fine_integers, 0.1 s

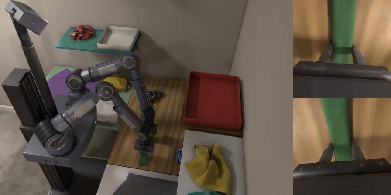R 490 -20 765, 0 0 -100, 100 -6 0, 47. L 491 113 766, 0 0 -100, -100 6 0, 50. Base. Camera 681 -927 2154, -13 70 -70, 99 16 -2
49034,-1955,76475,-22841,-21513,0,4663,49051,11271,76571,-21592,22820,31,5035,0,0,0

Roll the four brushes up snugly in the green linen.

49013,-1943,76544,-22879,-21551,24,4506,49025,11258,76496,-21587,22817,9,4735,2,1,2
